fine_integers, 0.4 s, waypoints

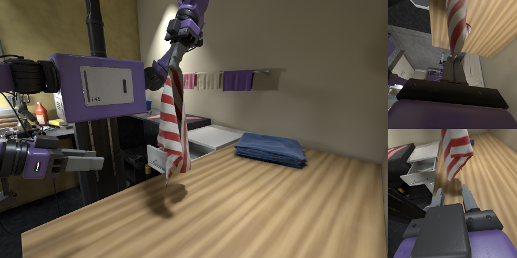R 454 -183 1046, 0 94 -34, 100 0 0, 44. L 474 56 1279, -1 -42 -91, 100 0 0, 5. Base. Camera 900 -298 1230, -67 70 -26, 72 69 1
45402,-18265,104603,-14608,-14609,-10279,4433,47351,5593,127941,19859,19829,-4407,538,0,0,0

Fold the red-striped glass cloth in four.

45336,-18258,104569,-14608,-14610,-10279,4433,47349,5600,127950,19810,19765,-4470,0,-47,0,-10
